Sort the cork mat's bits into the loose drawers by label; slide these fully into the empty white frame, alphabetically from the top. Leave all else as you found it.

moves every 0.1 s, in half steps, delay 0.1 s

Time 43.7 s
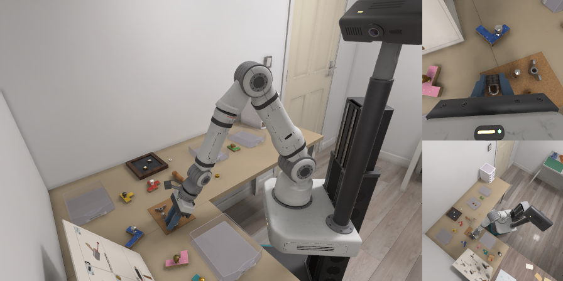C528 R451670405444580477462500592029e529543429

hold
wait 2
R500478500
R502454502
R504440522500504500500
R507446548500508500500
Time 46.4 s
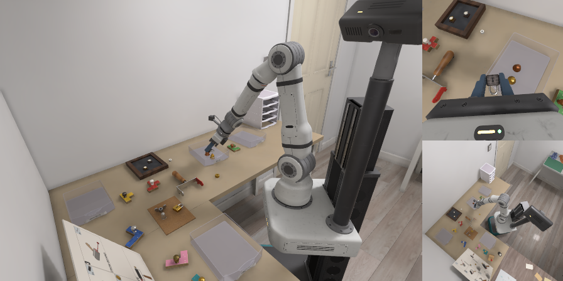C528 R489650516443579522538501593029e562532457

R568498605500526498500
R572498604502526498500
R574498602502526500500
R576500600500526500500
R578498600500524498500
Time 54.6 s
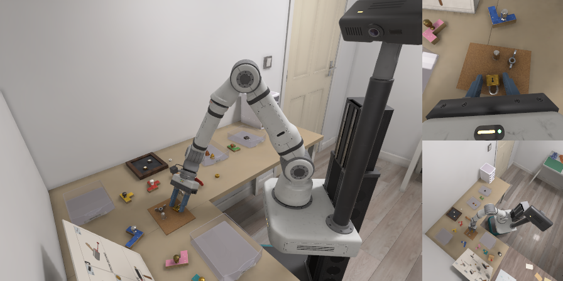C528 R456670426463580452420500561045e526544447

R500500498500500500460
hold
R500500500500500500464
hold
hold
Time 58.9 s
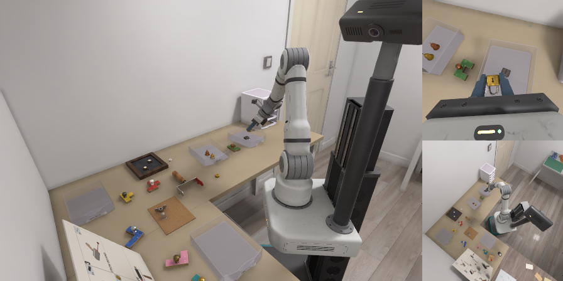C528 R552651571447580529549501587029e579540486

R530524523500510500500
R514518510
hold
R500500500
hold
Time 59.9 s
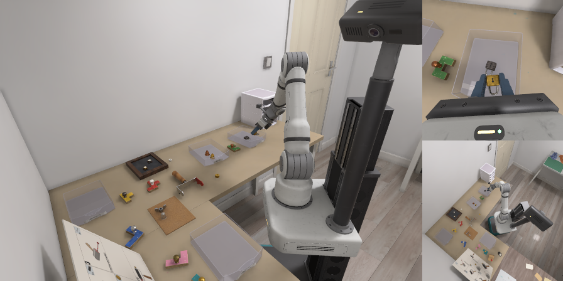C528 R559662576450580533556501583029e582545494

R500544498
R502534500500500500513
R502518500
R500506500
hold
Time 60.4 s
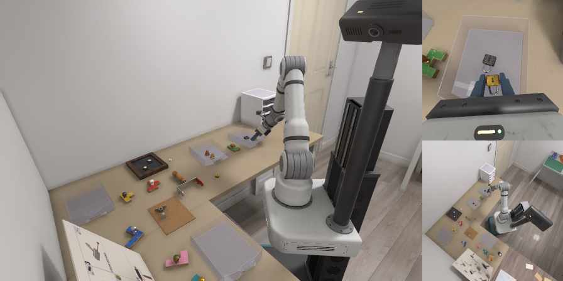C528 R559670576450580533556501583036e583550500

hold
hold
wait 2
R500472500
R496442498502500500493
R480420488502496500500
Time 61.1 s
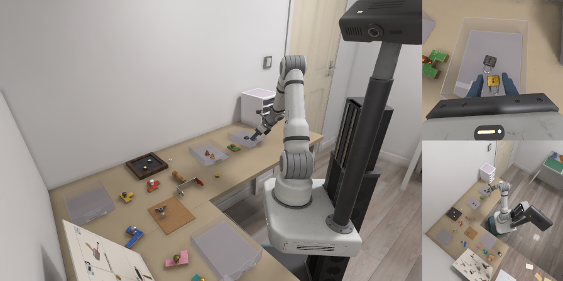C528 R559669576450580533556501583042e583549499

R459420473500492500500
R433438457500486500500
R415458442500482502500
R405476434500480502500
R403482430498480502500
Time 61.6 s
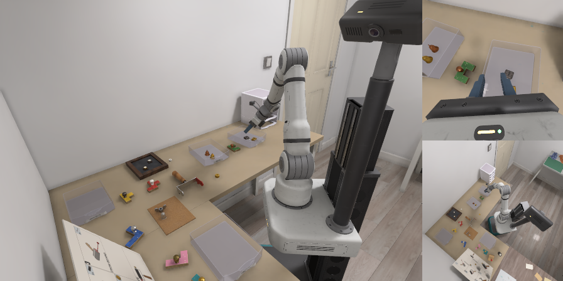C528 R544652567446579528547500588035e577540485

R406488426498480502500
R408494426498480502500
R410498424500480502500
R410498422500480500500
R414500418498480500500
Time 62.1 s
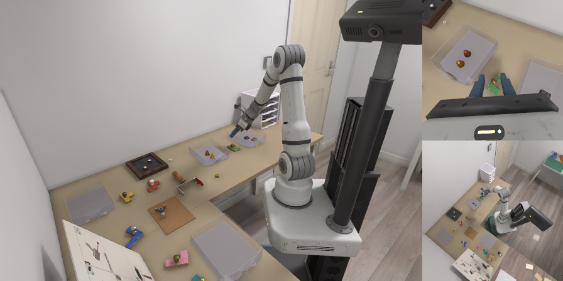C528 R521650548442579518531501595035e570536475

R416502418498480500500
R418504416498480502500
R418502414498482502500
R420502414498482500500
R422504412498482500500
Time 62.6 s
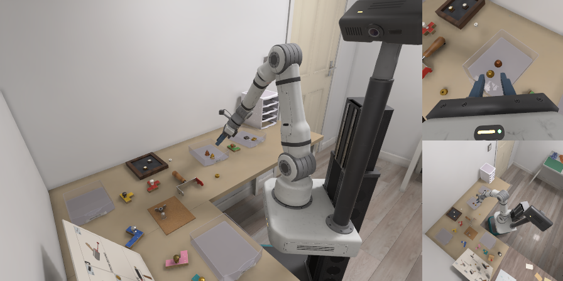C528 R501650529440579509517502599035e564534468

R424506410498480500500
R426504408498480500500
R428504406498482500500
R430504407498484500500
R432506405500482500500
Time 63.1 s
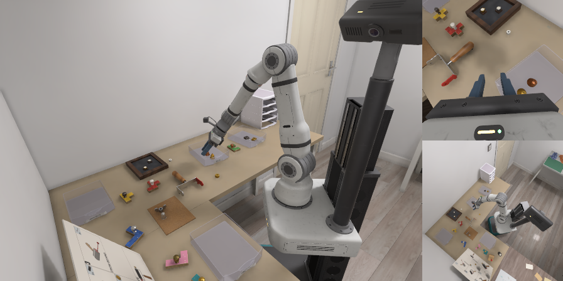C528 R480652504440580497499503600035e558534462

R432504403500482500500
R436504401500484500500
R438504401498484500500
R440506401498484500500
R442506401500484500500
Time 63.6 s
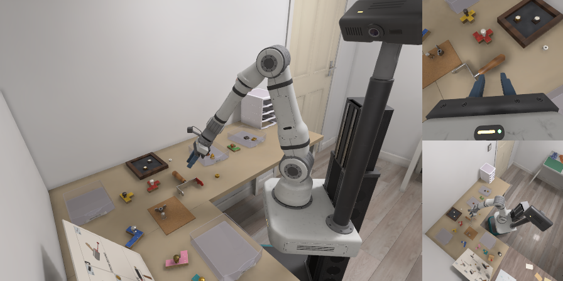C528 R465653481441580489487503599035e551534456

R444504397500486502500
R446504397500486502500
R448504397500486500500
R450504395502486500500
R452504395502486502500
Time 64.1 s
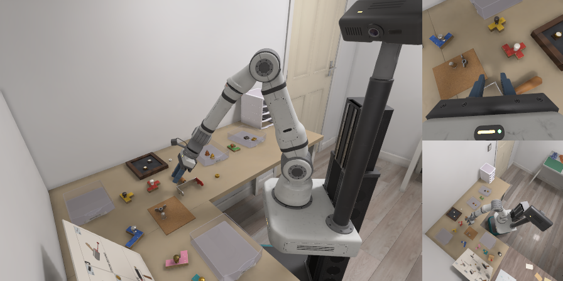C528 R450654453444581482473503596035e543536450

R454504397502488502500
R460504407502490502500
R468506417502492502500
R479514442500494502500
R487520466500496502500
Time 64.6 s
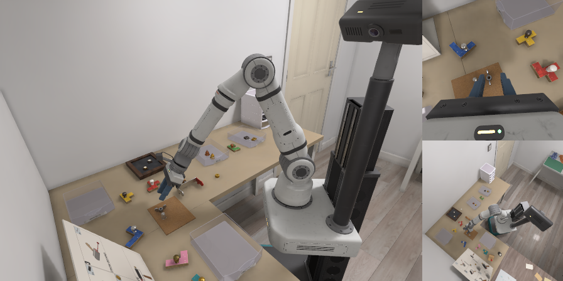C528 R441656431444580479465500594035e535539441

R494514486
R498504494
hold
R500500500
hold
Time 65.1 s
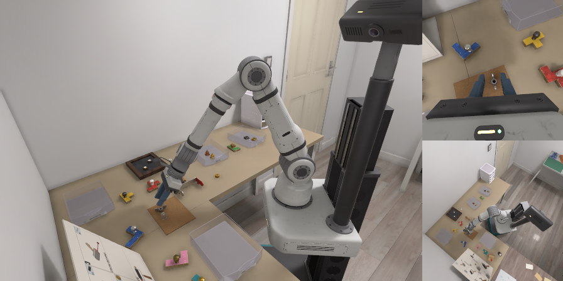C528 R439659426444580478463500593035e532541439

hold
R500514500
R498530500
R498542502
R500542502
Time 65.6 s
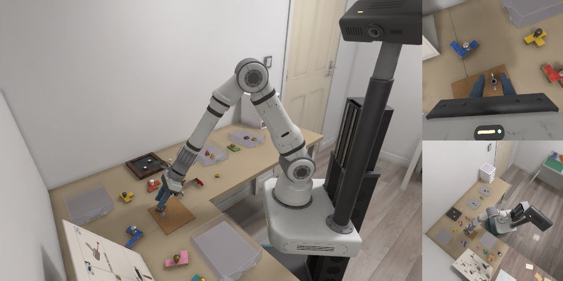C528 R438663426444580478463500593035e530542439

R502536502
R500530500
R500518500
hold
hold
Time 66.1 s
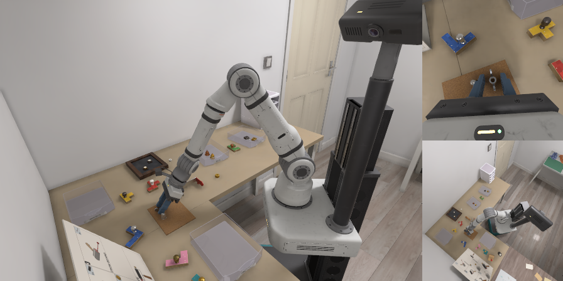C528 R438670426444580478463500593035e523546439

R500498500500500500465
R500500500
hold
hold
hold
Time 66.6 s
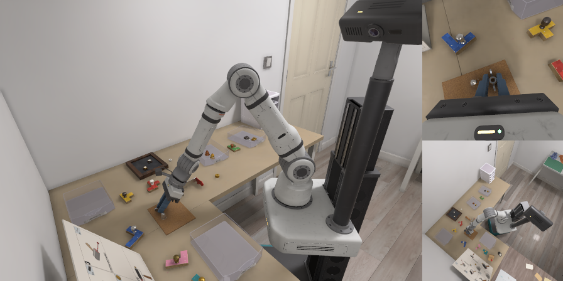C528 R438670426444580478463500593017e523546439

hold
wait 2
R500480500
R498460500
R486446500500504502500
R468450501500510504500
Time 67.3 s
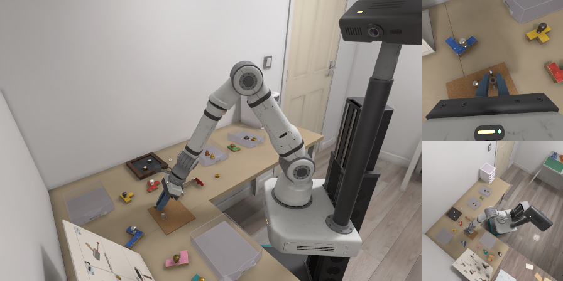C528 R438665426444580478463500593017e526544440

R434460505502520506500
R406470506502528508500
R392476508502532510500
R396476510502532510500
R420478508502524506500
